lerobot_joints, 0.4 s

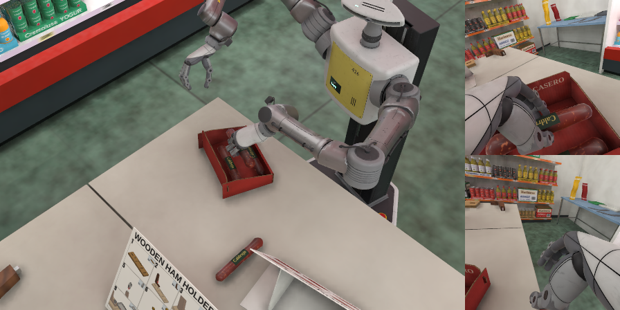R joints 124 93 -122 120 -108 37 -89, 583 -283 163, 23 42 -88, 94 -34 9, 47, tips 14 20 134, 25 82 135, 6 82 135, -12 83 131. L joints 91 52 -78 113 -117 57 -90, 570 -14 85, -2 -36 -93, -99 14 -3, 26, tips 15 -27 134, 25 -69 136, 6 -70 135, -12 -69 131. Torso joints 604. Base. Camera 1235 1050 1512, -33 -55 -76, -86 51 0
{"right_j1.pos": 124.2, "right_j2.pos": 92.6, "right_j3.pos": -121.7, "right_j4.pos": 119.5, "right_j5.pos": -107.8, "right_j6.pos": 37.3, "right_j7.pos": -88.8, "right_grip.pos": 45, "right_thumb_x.pos": 13.5, "right_thumb_y.pos": 19.5, "right_thumb_z.pos": 133.6, "right_index_x.pos": 24.7, "right_index_y.pos": 82.3, "right_index_z.pos": 135.2, "right_middle_x.pos": 6.3, "right_middle_y.pos": 82.3, "right_middle_z.pos": 135.1, "right_ring_x.pos": -11.6, "right_ring_y.pos": 83.2, "right_ring_z.pos": 131.2, "left_j1.pos": 91.1, "left_j2.pos": 52.2, "left_j3.pos": -77.9, "left_j4.pos": 113.0, "left_j5.pos": -117.2, "left_j6.pos": 57.0, "left_j7.pos": -89.9, "left_grip.pos": 25, "left_thumb_x.pos": 14.7, "left_thumb_y.pos": -27.3, "left_thumb_z.pos": 134.0, "left_index_x.pos": 24.7, "left_index_y.pos": -69.0, "left_index_z.pos": 135.8, "left_middle_x.pos": 5.9, "left_middle_y.pos": -69.8, "left_middle_z.pos": 135.3, "left_ring_x.pos": -11.8, "left_ring_y.pos": -68.9, "left_ring_z.pos": 130.8, "t1.pos": 604.1, "forward.pos": 0.0, "left.pos": 0.0, "turn_left.pos": 0.0}

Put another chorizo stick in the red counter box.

{"right_j1.pos": 124.2, "right_j2.pos": 92.6, "right_j3.pos": -121.7, "right_j4.pos": 119.5, "right_j5.pos": -107.8, "right_j6.pos": 37.3, "right_j7.pos": -88.8, "right_grip.pos": 45, "right_thumb_x.pos": 13.0, "right_thumb_y.pos": 19.3, "right_thumb_z.pos": 133.6, "right_index_x.pos": 23.9, "right_index_y.pos": 82.0, "right_index_z.pos": 135.4, "right_middle_x.pos": 6.3, "right_middle_y.pos": 83.1, "right_middle_z.pos": 135.3, "right_ring_x.pos": -11.6, "right_ring_y.pos": 83.0, "right_ring_z.pos": 131.2, "left_j1.pos": 90.9, "left_j2.pos": 52.5, "left_j3.pos": -77.9, "left_j4.pos": 113.1, "left_j5.pos": -117.2, "left_j6.pos": 56.8, "left_j7.pos": -90.1, "left_grip.pos": 11, "left_thumb_x.pos": 12.7, "left_thumb_y.pos": -55.3, "left_thumb_z.pos": 125.1, "left_index_x.pos": 23.6, "left_index_y.pos": -53.0, "left_index_z.pos": 130.5, "left_middle_x.pos": 6.3, "left_middle_y.pos": -62.7, "left_middle_z.pos": 132.4, "left_ring_x.pos": -11.6, "left_ring_y.pos": -64.0, "left_ring_z.pos": 129.2, "t1.pos": 604.1, "forward.pos": 0.1, "left.pos": 0.0, "turn_left.pos": 0.0}
